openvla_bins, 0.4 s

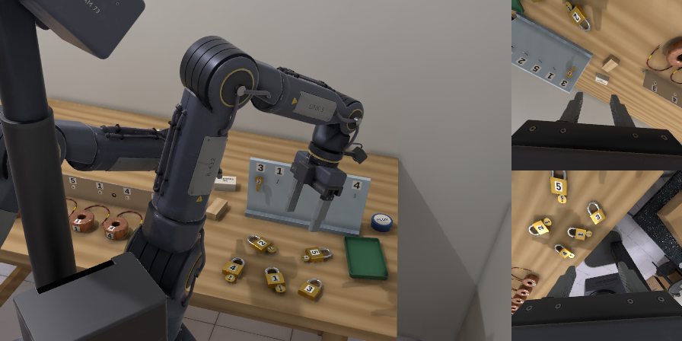R 95 91 1083, -29 90 32, 52 43 -74, 72. L -111 13 1202, 21 21 95, -96 23 16, 46. Camera 865, 7 -84 -54

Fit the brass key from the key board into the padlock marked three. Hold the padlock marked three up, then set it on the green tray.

132 135 133 129 113 121 157 142 131 137 136 135 130 81
